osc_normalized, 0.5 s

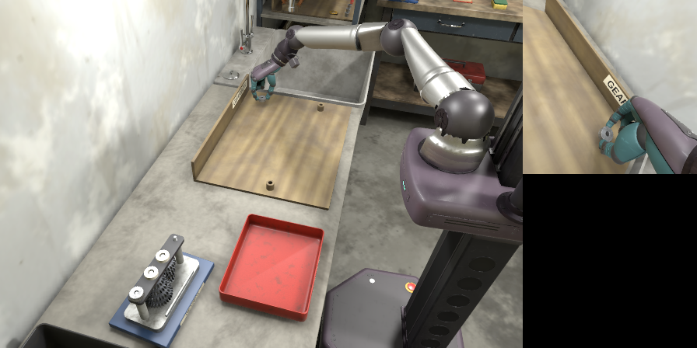R 590 -427 907, 0 0 -100, 94 35 0, 12, tips 15 28 124, 16 66 126, 6 44 67, -9 40 59, -21 39 54. Base. Camera 357 810 1697, 13 -72 -68, -98 -20 1

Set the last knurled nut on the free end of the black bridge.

[-0.003, -0.003, 0.062, 0.000, 0.000, 0.000, 1.00, 0.006, -0.002, 0.002, 0.000, 0.000, 0.000, 0.001, 0.007, -0.022, -0.006, 0.010, -0.013, -0.003, 0.009, -0.015, 0.000, 0.000, 0.000]
